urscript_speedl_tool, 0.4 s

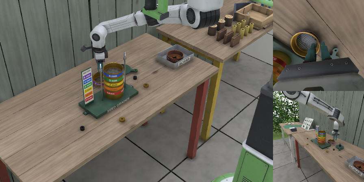R -192 1142 1667, 0 100 0, -18 0 98, 20. Base. Camera 1201, 1 62 79, 100 -1 0

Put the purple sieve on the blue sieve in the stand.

speedl(in_tool([0.000, 0.001, 0.007, 0.01, -0.01, 0.01]), a=5)
rq_move(200)
set_base([0.000, 0.000, 0.000])
